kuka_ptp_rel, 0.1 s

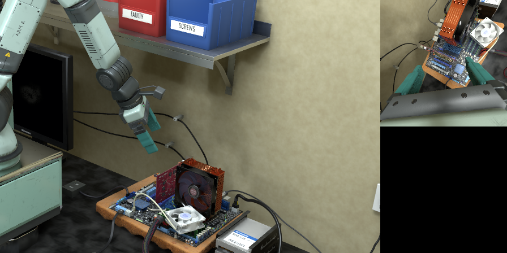R joints -43 17 16 137 -125 6 -31, 235 333 257, 28 42 -86, 55 -80 -22, 94. Camera 1194 -934 961, -51 77 -39, 82 58 7

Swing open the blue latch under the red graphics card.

PTP_REL {A1 3.10, A2 0.90, A3 2.89, A4 -0.26, A5 -3.24, A6 -0.42, A7 -1.23}
